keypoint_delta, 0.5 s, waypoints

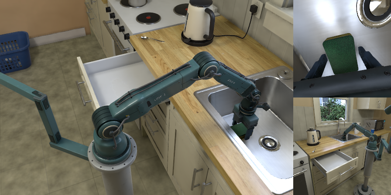R 398 966 832, 0 100 0, 37 0 -93, 81. Camera 1731, -2 67 74, 100 3 0

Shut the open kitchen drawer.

R500477500
